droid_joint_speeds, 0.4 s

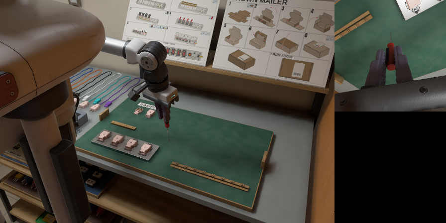R joints -50 108 78 137 80 81 -73, 570 -133 991, 18 -6 -98, 28 96 -1, 15. Torso joints 633. Base. Camera -130 -481 1505, 76 37 -54, 43 -90 0

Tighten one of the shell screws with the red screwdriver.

[-0.73, 0.05, 0.01, 0.04, -0.22, 0.08, -0.90, 0.95, 0.000, 0.000, 0.000, 0.000]
